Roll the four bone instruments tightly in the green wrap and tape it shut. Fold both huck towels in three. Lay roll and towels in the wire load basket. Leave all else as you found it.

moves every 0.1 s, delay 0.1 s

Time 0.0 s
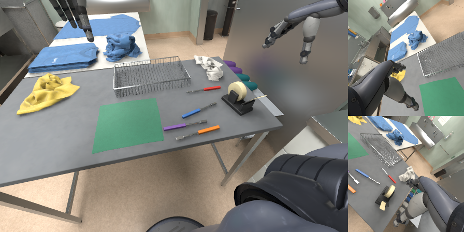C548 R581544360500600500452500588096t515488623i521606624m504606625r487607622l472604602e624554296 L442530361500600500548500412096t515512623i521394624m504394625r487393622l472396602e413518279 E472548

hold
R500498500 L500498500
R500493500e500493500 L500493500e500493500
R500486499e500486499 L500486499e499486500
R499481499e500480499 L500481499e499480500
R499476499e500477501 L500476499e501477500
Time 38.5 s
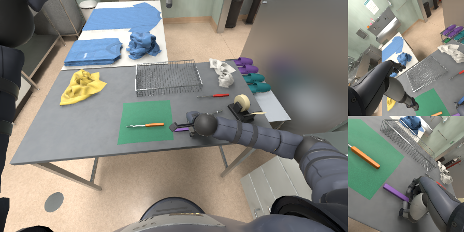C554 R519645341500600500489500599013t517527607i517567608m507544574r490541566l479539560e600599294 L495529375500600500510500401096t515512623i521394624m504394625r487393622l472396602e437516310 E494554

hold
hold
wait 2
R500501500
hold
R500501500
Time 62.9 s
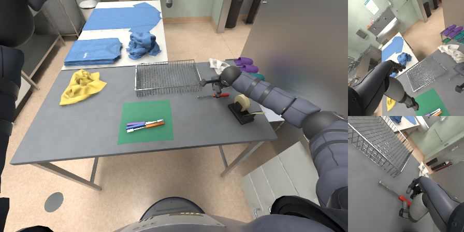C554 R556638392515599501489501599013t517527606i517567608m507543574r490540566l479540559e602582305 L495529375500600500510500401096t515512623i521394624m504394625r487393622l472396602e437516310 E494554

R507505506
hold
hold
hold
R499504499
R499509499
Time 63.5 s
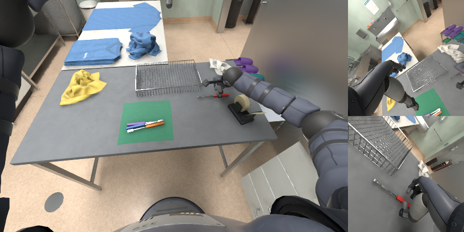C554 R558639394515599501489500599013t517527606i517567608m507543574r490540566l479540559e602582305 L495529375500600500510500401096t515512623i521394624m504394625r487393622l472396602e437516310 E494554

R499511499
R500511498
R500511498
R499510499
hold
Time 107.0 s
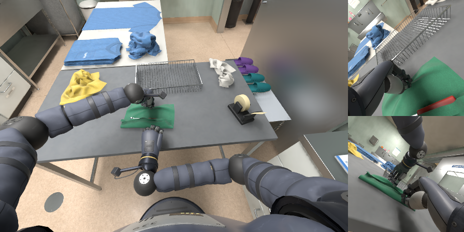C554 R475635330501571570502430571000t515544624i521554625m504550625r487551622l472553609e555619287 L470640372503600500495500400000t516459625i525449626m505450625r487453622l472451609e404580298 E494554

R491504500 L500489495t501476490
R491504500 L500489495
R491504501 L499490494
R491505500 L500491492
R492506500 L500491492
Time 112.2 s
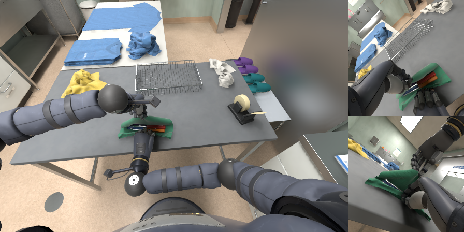C554 R467641331502571571501429571000t515546623i521554625m504550625r487547622l472550610e547620284 L468617339503600492495492400000t517458625i526449626m504450625r487453622l472451609e389572290 E494554

L499500493495500500500
Rm500495498 L500500493495500500500
L500500494496500501500
L500500495496500501500
L500500496
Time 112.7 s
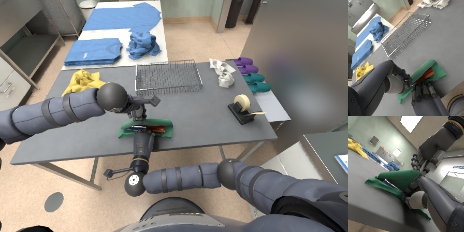C554 R467641331502571571501429571000t515547623i521555625m504550625r487546622l472549609e547620284 L468617335502599484495484401000t517458625i526449626m504450625r487453622l472451609e389572291 E494554

L500500497498500500500
hold
hold
L500500500
hold
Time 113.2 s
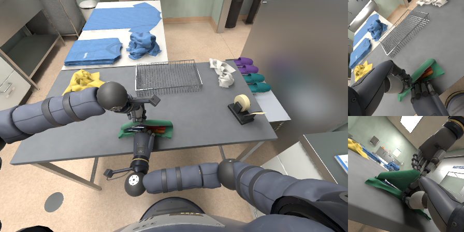C554 R467641331502571571501429571000t515547623i521555625m504550625r487546622l472549609e547620284 L468617334502598482495483402000t517458625i526449626m504450625r487453622l472451609e389572291 E494554

hold
L500499502501500500500
L500499504503500500500
L501499507505500500500e498498500
L501499508505500499500
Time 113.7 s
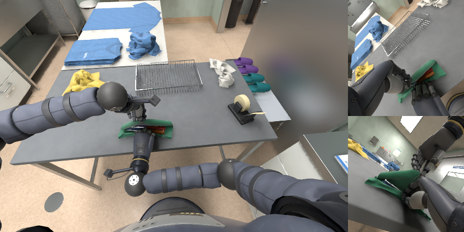C554 R467641331502571571501429571000t515547623i521555625m504550625r487546622l472549609e547620284 L468617336502599486495487401000t517458625i526449626m504450625r487453622l472451609e389571291 E494554

L501498510505500499500
L500498510506500500500
L501499510506500500500
L501499510506500500500
L501500511505500500500
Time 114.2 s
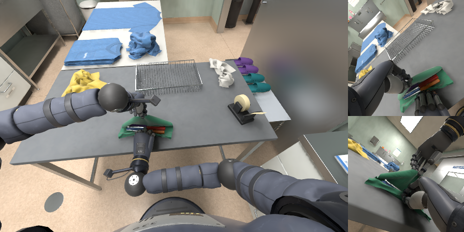C554 R467641331502571571501429571000t515547623i521555625m504550625r487546622l472549609e547620285 L468617342503600497495497400000t517458625i526449626m504450625r487453622l472451609e389572291 E494554

L501501512503500499500
L501503514502500499500
L501503515501500500500
L501503515
L501503515
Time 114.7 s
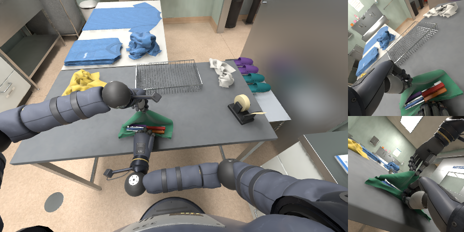C554 R467641331502571571501429571000t515547623i521555625m504550625r487546622l472549609e547620285 L468618350503600500495500400000t517458625i526449626m504450625r487453622l472451609e391573292 E494554

L501504514
L500503512
L500503509
L501502507e502497503
hold
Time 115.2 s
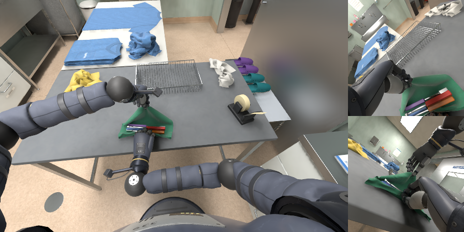C554 R467641331502571571501429571000t515547623i521555625m504550625r487546622l472549609e547620285 L469620356503600500495500400000t517458625i526449626m504450625r487453622l472451609e393573294 E494554

hold
L500500500
hold
hold
hold
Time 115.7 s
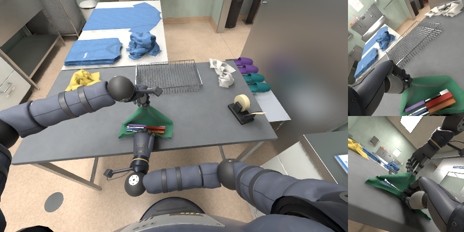C554 R467641331502571571501429571000t515547623i521555625m504550625r487546622l472549609e547620284 L469620356503600500495500400000t517458625i526449626m504450625r487453622l472451609e393572294 E494554

hold
R500498500499500500500
R500497501
R500495502498501500500
R501494502497501500500
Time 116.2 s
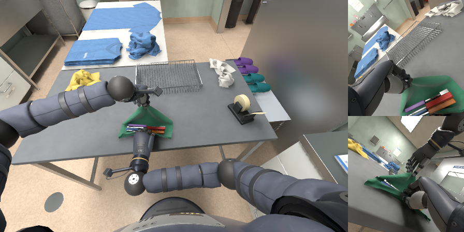C554 R467640331502572569501431572000t515547623i521555625m504550625r487546622l472549609e547620285 L469620356503600500495500400000t517458625i526449626m504450625r487453622l472451609e393572294 E494554

R500494501496501500500
R501495502497501500500
R500496502497500500500
R500497502497500500500
R500497502497500500500
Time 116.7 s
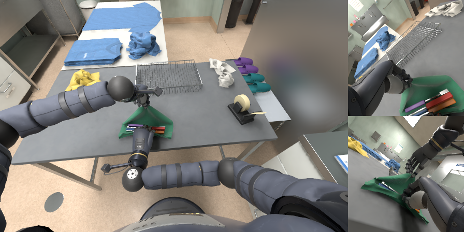C554 R467638332503576565502435576000t515547623i521555625m504550625r487546622l472549609e547619285 L469620356503600500495500400000t517458625i526449626m504450625r487453622l472451609e393572294 E494554

R500497502496500500500
R500498503496500500500
R500498503497500500500
R500497502497500500500
R500497502497500501500e500498504
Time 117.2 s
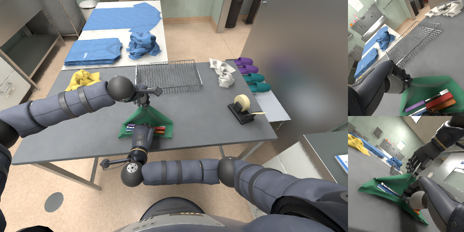C554 R467637333503580560502440580000t515547623i521555625m504550625r487546622l472549609e547619286 L469620356503600500495500400000t517458625i526449626m504450625r487453622l472451609e393572294 E494554

R500498502497500501500e500498505
R501498503497500500500
R501498503496500500500
R500499503496500500500
R500499503497500500500r500502500
